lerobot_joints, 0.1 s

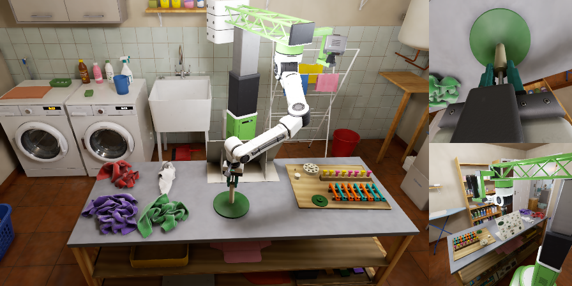R joints 22 79 106 68 -85 -71 124, 610 -476 149, 0 0 -100, 60 80 0, 26. Torso joints 588. Base. Camera 1477 -1005 1074, -74 37 -56, 44 90 0
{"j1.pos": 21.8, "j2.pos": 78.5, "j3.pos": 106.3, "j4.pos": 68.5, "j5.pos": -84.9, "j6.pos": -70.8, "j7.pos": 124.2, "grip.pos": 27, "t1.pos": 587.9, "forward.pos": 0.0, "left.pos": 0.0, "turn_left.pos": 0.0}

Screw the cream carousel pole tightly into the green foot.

{"j1.pos": 21.9, "j2.pos": 79.3, "j3.pos": 107.2, "j4.pos": 68.8, "j5.pos": -85.8, "j6.pos": -70.3, "j7.pos": 136.3, "grip.pos": 20, "t1.pos": 585.5, "forward.pos": 0.0, "left.pos": 0.0, "turn_left.pos": 0.0}
